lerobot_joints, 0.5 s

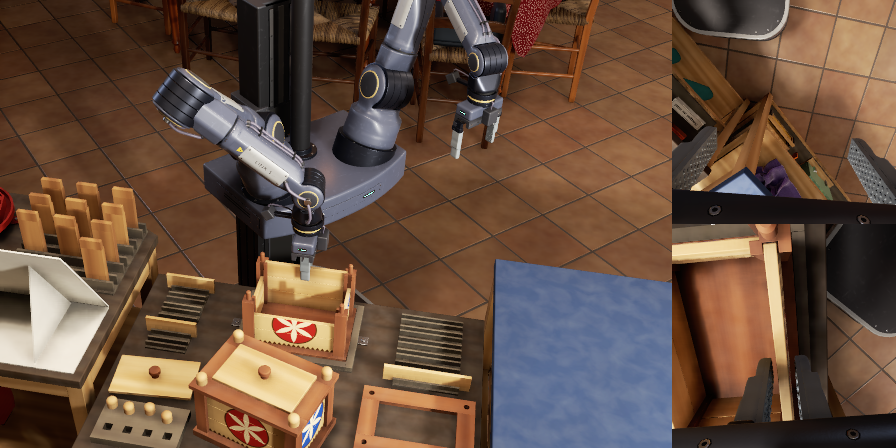R joints 54 31 54 132 -66 50 8, 319 -249 128, 0 0 -100, -66 75 0, 18. L joints -6 1 -1 120 -22 63 16, 332 240 282, 0 0 -100, 0 100 0, 110. Torso joints 477. Base. Camera 1396 -1118 1350, -59 52 -62, 63 77 4
{"right_j1.pos": 53.6, "right_j2.pos": 31.2, "right_j3.pos": 53.9, "right_j4.pos": 132.3, "right_j5.pos": -66.0, "right_j6.pos": 50.3, "right_j7.pos": 8.5, "right_grip.pos": 16, "left_j1.pos": -6.0, "left_j2.pos": 0.6, "left_j3.pos": -0.9, "left_j4.pos": 119.8, "left_j5.pos": -22.3, "left_j6.pos": 63.3, "left_j7.pos": 15.8, "left_grip.pos": 100, "t1.pos": 476.7, "forward.pos": 0.0, "left.pos": 0.0, "turn_left.pos": 0.0}

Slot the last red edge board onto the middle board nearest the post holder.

{"right_j1.pos": 55.4, "right_j2.pos": 28.8, "right_j3.pos": 57.5, "right_j4.pos": 132.0, "right_j5.pos": -62.0, "right_j6.pos": 51.9, "right_j7.pos": 6.0, "right_grip.pos": 19, "left_j1.pos": -6.0, "left_j2.pos": 0.5, "left_j3.pos": -0.9, "left_j4.pos": 119.8, "left_j5.pos": -22.3, "left_j6.pos": 63.4, "left_j7.pos": 15.8, "left_grip.pos": 100, "t1.pos": 476.7, "forward.pos": 0.0, "left.pos": 0.0, "turn_left.pos": 0.0}
